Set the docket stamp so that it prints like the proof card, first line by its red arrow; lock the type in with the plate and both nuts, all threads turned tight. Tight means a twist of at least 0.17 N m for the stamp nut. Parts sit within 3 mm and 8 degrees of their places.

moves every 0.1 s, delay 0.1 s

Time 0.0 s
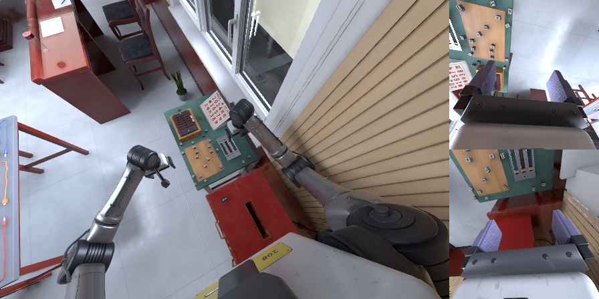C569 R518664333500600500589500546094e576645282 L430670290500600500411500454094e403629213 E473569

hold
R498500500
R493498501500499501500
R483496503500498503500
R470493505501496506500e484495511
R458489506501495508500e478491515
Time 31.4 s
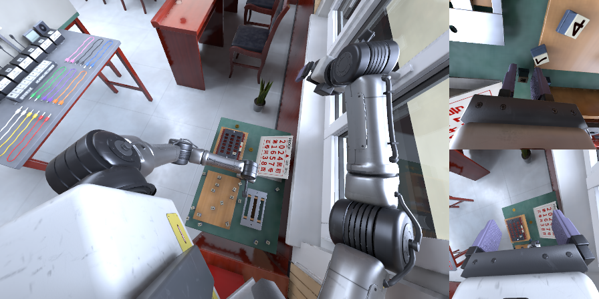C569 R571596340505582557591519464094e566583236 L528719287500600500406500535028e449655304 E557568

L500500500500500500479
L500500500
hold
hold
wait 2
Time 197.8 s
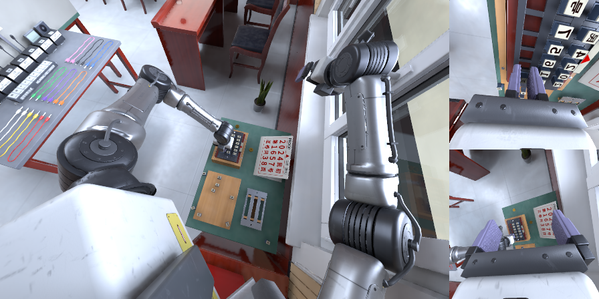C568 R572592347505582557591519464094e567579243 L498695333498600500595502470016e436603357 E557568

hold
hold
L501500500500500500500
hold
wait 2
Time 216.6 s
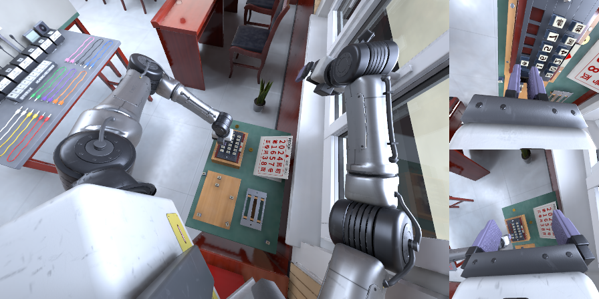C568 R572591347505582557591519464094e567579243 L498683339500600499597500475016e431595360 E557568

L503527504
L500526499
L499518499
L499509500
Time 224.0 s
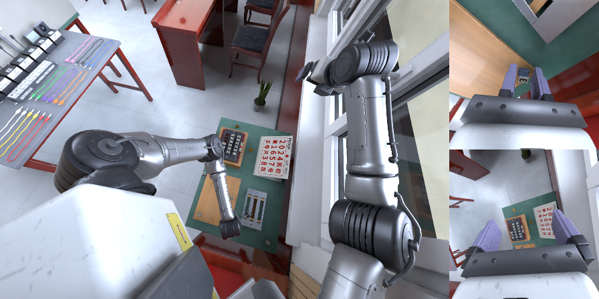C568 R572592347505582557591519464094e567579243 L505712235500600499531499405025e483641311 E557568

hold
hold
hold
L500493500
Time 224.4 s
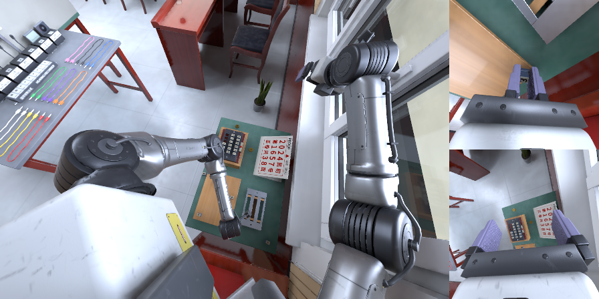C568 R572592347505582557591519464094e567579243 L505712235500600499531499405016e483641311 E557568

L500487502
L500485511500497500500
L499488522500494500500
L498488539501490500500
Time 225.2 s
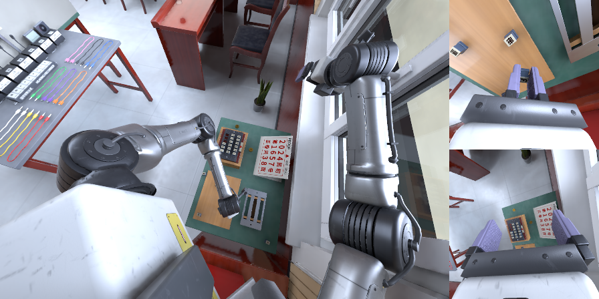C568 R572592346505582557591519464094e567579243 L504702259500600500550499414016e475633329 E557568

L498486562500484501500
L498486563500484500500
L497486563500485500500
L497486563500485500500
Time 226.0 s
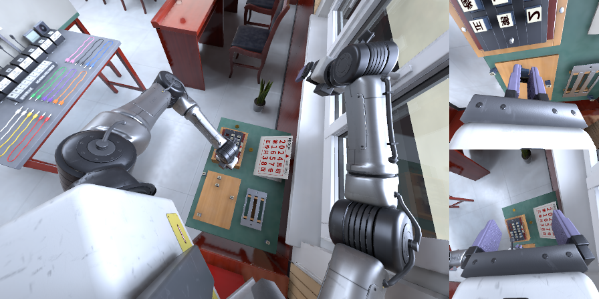C568 R572592346505582557591519464094e567579243 L502690311500600499583499444016e447608355 E557568

L497486562501485500500
L498486560500485500500
L498488556500486500500
L498494544500489500500
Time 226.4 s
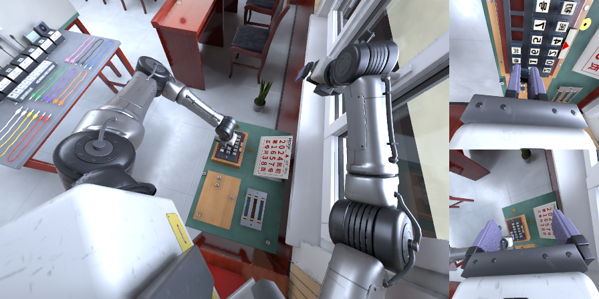C568 R572592347505582557591519464094e567579243 L502684336500600499593500463016e436597360 E557568

L499503529500492500500
L500517514
L500527504e511510498
L500526500
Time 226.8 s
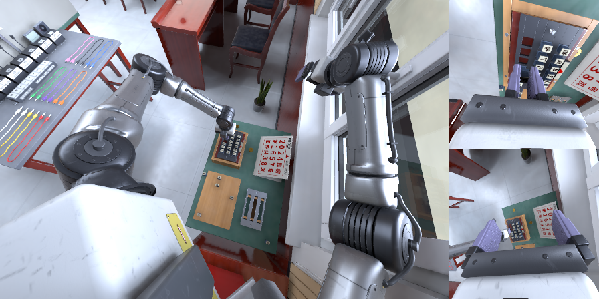C568 R572592347505582557591519464094e567579243 L501688347500600499596500472016e434595360 E557568

L500518500501500500500
L499510500
hold
hold
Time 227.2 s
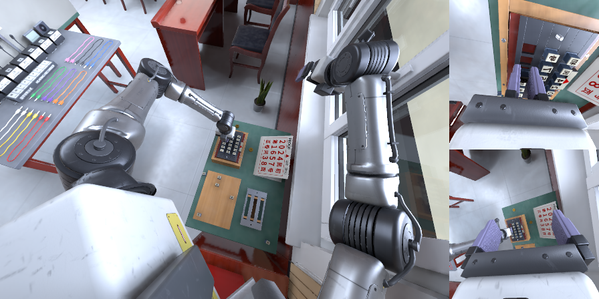C569 R571596340505582557591519464094e566583236 L500699340500600500596500473016e436603352 E557568

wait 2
L501500500497500499500
L502500499492500497500
L501501500491500496500
L500502501
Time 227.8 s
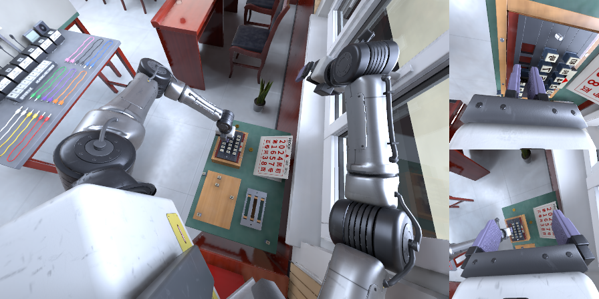C569 R571596340505582557591519464094e566583236 L500699340502600495596497473016e435603352 E557568

L499503502
L499502503
L498501503501500501500
L499501502504500502500
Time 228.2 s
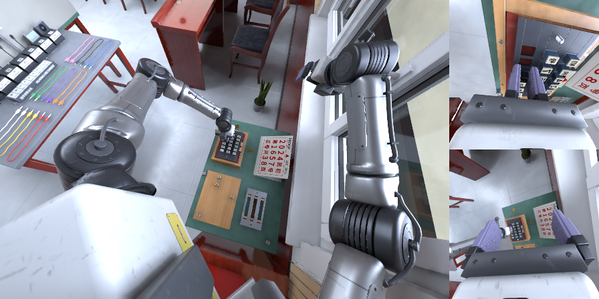C569 R571596340505582557591519464094e566583236 L500700341504599491596494473016e434603352 E557568

L500501501506500503500
L501502500507500503500
L501503499506500502500
L501503499
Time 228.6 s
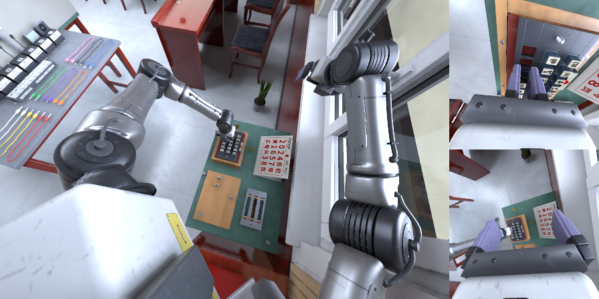C569 R571596340505582557591519464094e566583236 L500700341501600497596499472016e436604352 E557568

L500503500
L500502500
hold
hold
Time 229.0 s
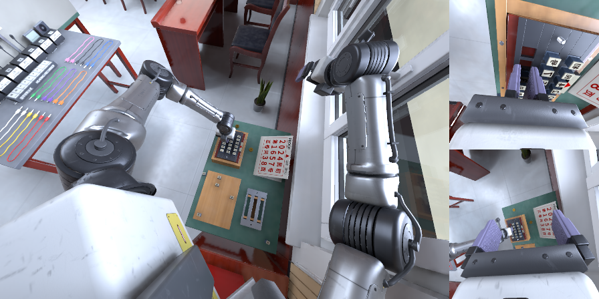C569 R571596340505582557591519464094e566583236 L500701340500600500596500472016e437605351 E557568

L500500500500500500510
L500500500500500500508
hold
hold
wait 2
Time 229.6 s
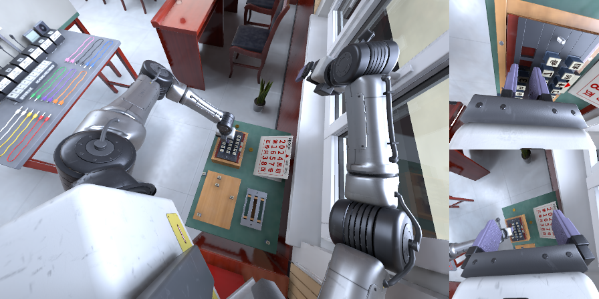C569 R571596340505582557591519464094e566583236 L500701340500600500596500472024e437605351 E557568

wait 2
L500492498
L498485496500499500504
L491480487500497500500
L483483475500496500500
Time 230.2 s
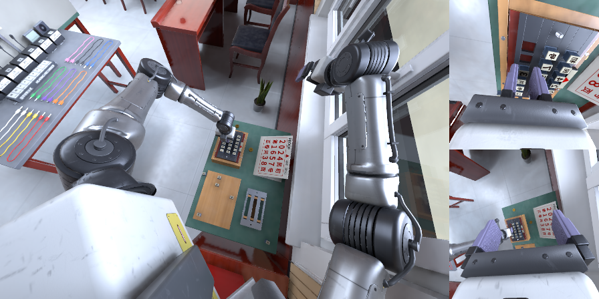C569 R571596340505582557591519464094e566583236 L500697339500600500596500473024e435603352 E557568

L474493461500494500500
L468506451499493500500
L465513446499492500500
L464514446500491500500
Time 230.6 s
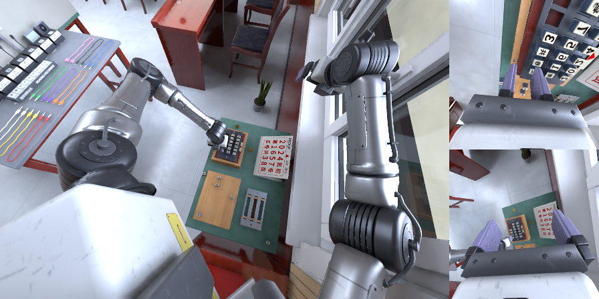C569 R571596340505582557591519464094e566583236 L489696322500600499598500482028e428603351 E557568

L464515446500491500500
L466517447500491500500
L470523454500493501500e498524488
L477528463499494500500
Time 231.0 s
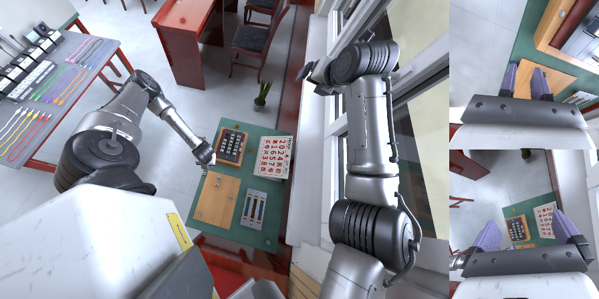C569 R571596340505582557591519464094e566583236 L474702301500600500600500495028e423610347 E557568

L486526479
L493519490500498500500
L498509497
hold
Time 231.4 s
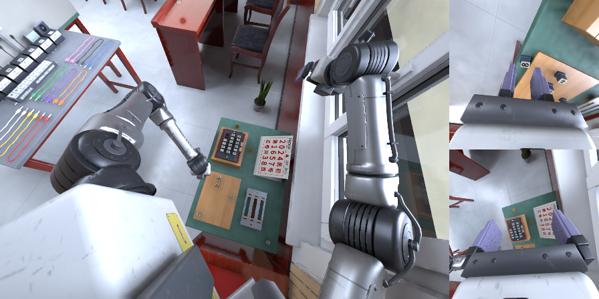C568 R572591347505582557591519464094e567579243 L470707300500600500600500499028e425614350 E557568

hold
hold
hold
L500503500
L500507500
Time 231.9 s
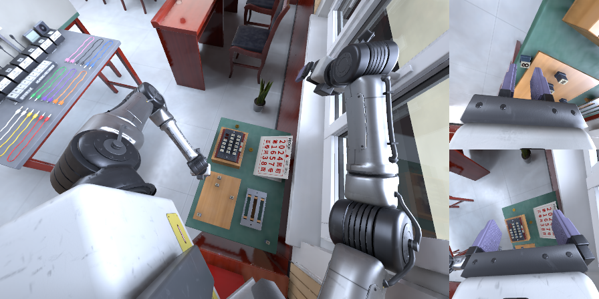C568 R572591347505582557591519464094e567579243 L470708300500600500600500499028e425615350 E557568

L501512499
L501515499
L501513500
L499509500
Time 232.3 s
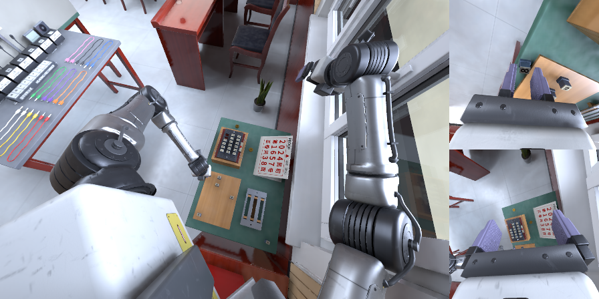C568 R572591346505582557591519464094e567579243 L470713299500600500600500499028e426617349 E557568

hold
hold
hold
L500500501500499500479
hold
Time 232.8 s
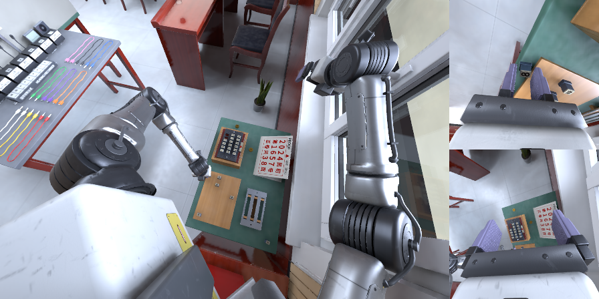C568 R572591347505582557591519464094e567579243 L470714299500600500600500499028e427618348 E557568

L500500500
hold
hold
hold
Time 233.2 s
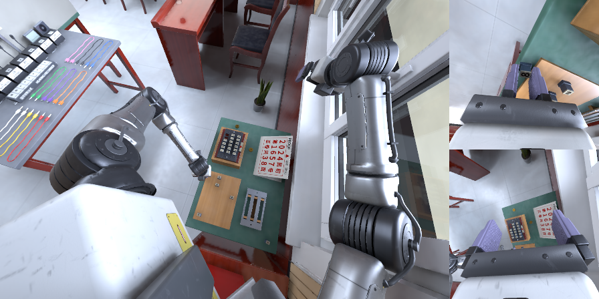C568 R572591347505582557591519464094e567579243 L470714299500600500600500500018e426618348 E557568

hold
hold
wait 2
L501493500
L502485502500497500500
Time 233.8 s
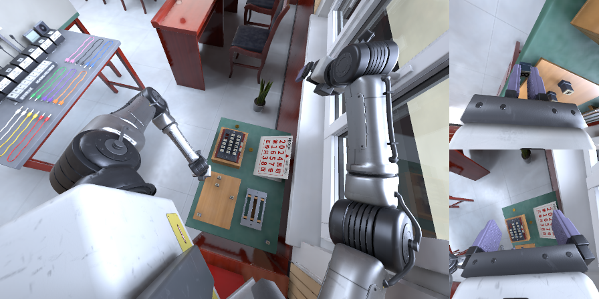C568 R572591347505582557591519464094e567579243 L470714299500600500600500500016e426618348 E557568

L505476508500489500500
L508470515500479500500
L513472523500466500500
L517479529500456501500
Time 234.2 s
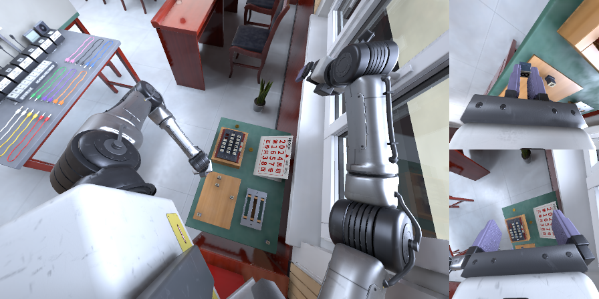C568 R572591347505582557591519464094e567579243 L472704303500600500598500520016e424613350 E557568

L520485532500451501500
L521486533500449500500e498490505
L521486534500448500500e499490505
L521485535500448500500
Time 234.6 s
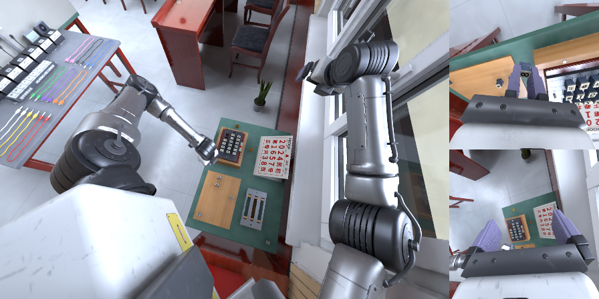C569 R571596340505582557591519464094e566583236 L479701309500600499561501580016e420613345 E557568

L521486534500448500500
L521486534501448500500
L520486534501448500500
L521485534500448500500
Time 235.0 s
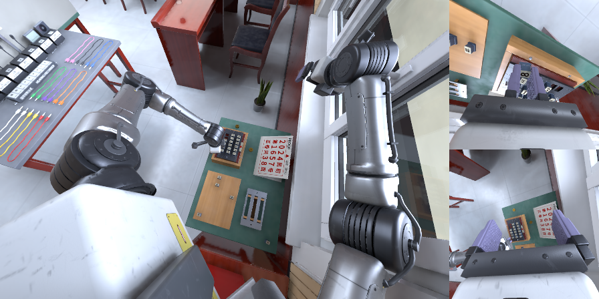C568 R572591346505582557591519464094e567579243 L489691331500600500491500600016e421606354 E557568

L521485534500448500500
L521487533500448500500e509500502
L519492531500451500500e511502501
L518500528500456500500e511507499
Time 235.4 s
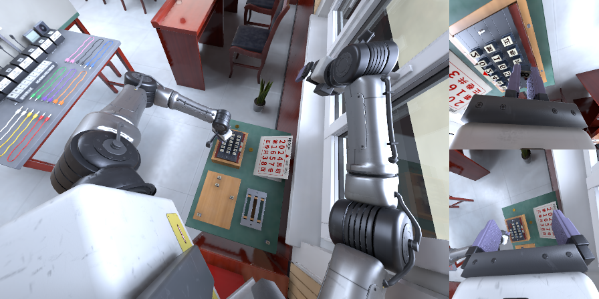C568 R572591347505582557591519464094e567579243 L498686344500600499426500567016e423606354 E557568

L513512522500466500500e512512497
L509522514501477500500
L504521507501489500500
L502516502
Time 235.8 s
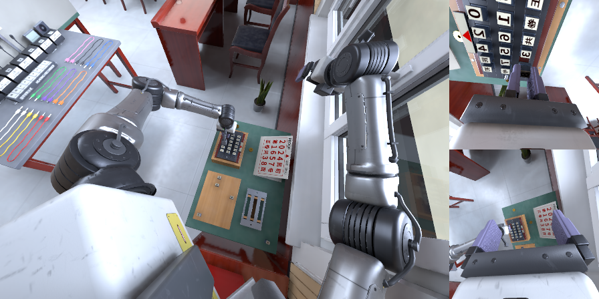C569 R571596340505582557591519464094e566583236 L502695345500600499404500529016e427615346 E557568

L500508501
hold
L499500499500500500500
hold
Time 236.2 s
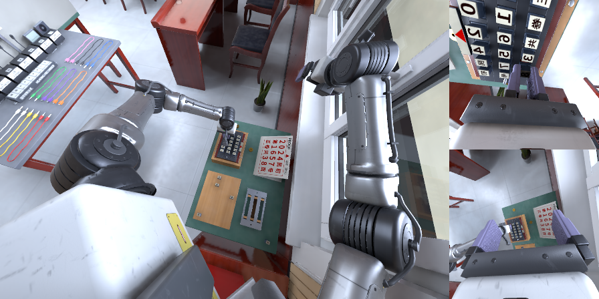C569 R571596340505582557591519464094e566583236 L502698346500600500404500528016e428617345 E557568

hold
hold
L500500500499500500500
L500501500495499498500
L500502499491499496500
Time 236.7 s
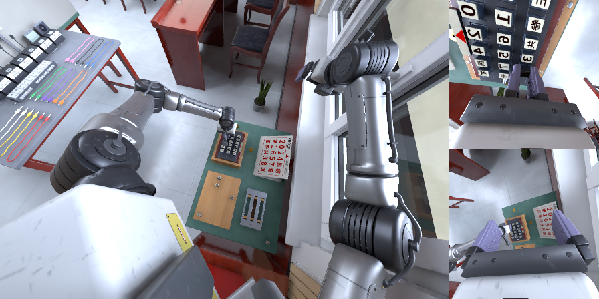C569 R571596340505582557591519464094e566583236 L502698345500600499404501528016e428617345 E557568

L500503499493500496500
L499503500497500498500
L499503502
L498502504500500501500
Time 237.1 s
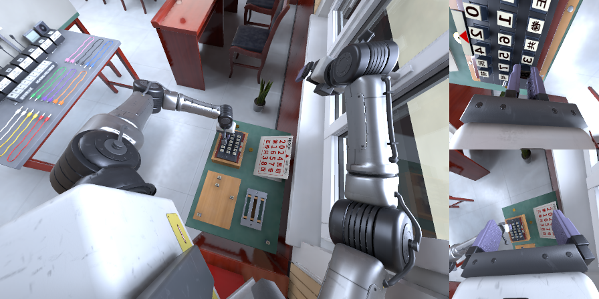C569 R571596340505582557591519464094e566583236 L502699345504599490404507527016e427617344 E557568

L498502503503500502500
L499501501506500502500
L500502500507500503500
L500503499506500503500
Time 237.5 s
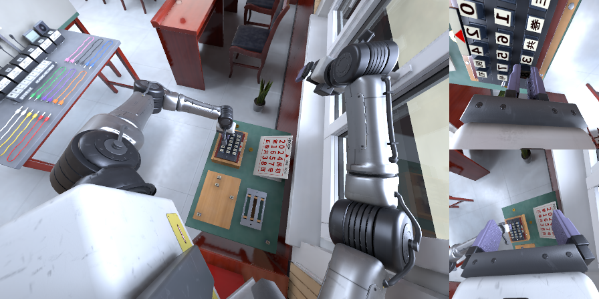C569 R571596340505582557591519464094e566583236 L501700346502600495404504527016e427617344 E557568

L500504499504500502500
L500503499
L500502500
L500501500
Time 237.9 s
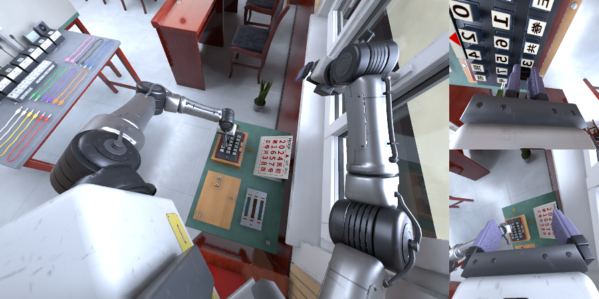C569 R571596340505582557591519464094e566583236 L501701345500600500404500527016e428618344 E557568

hold
hold
L500501500500500500510
L500501500500500500508
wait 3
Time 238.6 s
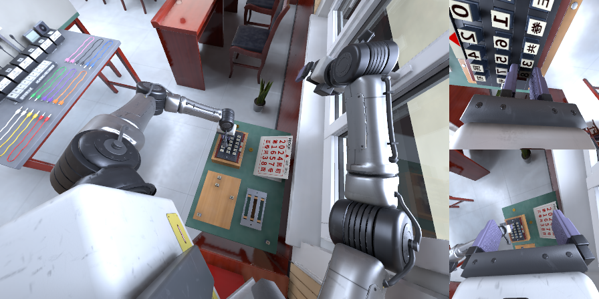C569 R571596340505582557591519464094e566583236 L501702345500600500404500527024e429619344 E557568

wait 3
L501493499
L501487498
L501489499e500489506
L500496499e503488507
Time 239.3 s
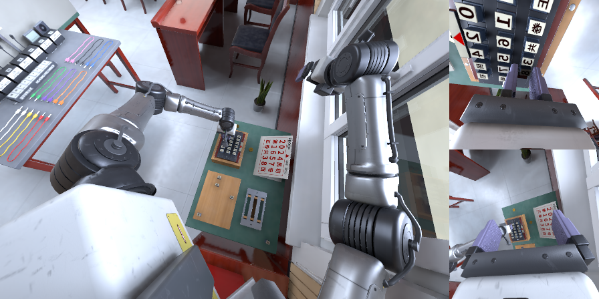C569 R571596340505582557591519464094e566583236 L502699345500600500404500527024e428617344 E557568

Le505490506
L502495494500501500504
L506485483
L511483468500501500500
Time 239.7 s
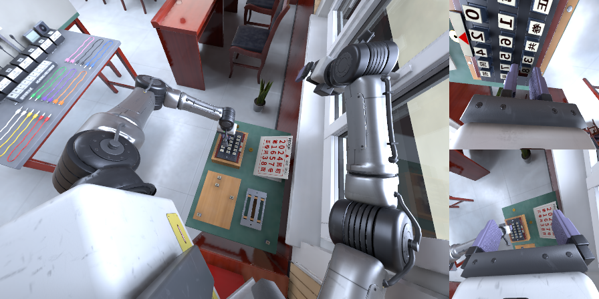C568 R572592347505582557591519464094e567579243 L503693351500600500404500528024e431609354 E557568

L517491454500502500500
L520501444
L522505439499502500500
L522505439500502500500
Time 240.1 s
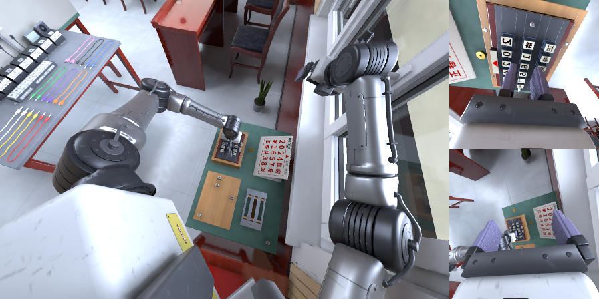C568 R572592347505582557591519464094e567579243 L509689334500600500405500530028e435613352 E557568

L522505440500502500500
L522505439500502500500e533526480
L522505439500503500500
L522505441
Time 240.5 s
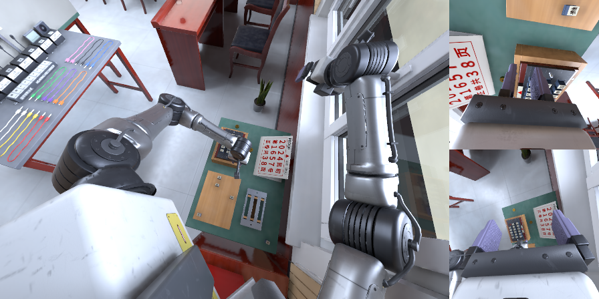C568 R572592346505582557591519464094e567579243 L518691309500600500405500533028e447625345 E557568

L522505440499502500500
L521505439499502500500e536522467
L522505439500503500500e538520465
L522505441e537518462
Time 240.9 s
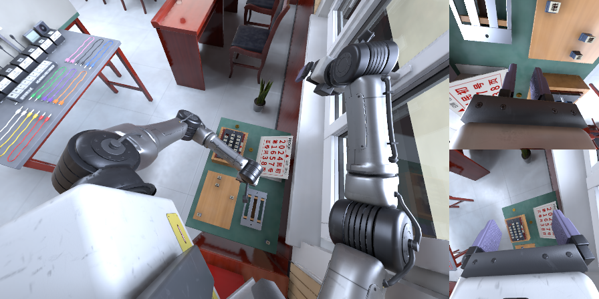C568 R572591346505582557591519464094e567579243 L527693284500600499407500536028e462635332 E557568

L522505440500502500500e535516458
L521505440500502500500e534513456
L522505440500502499500e533511454
L521505440500502499500e531509452
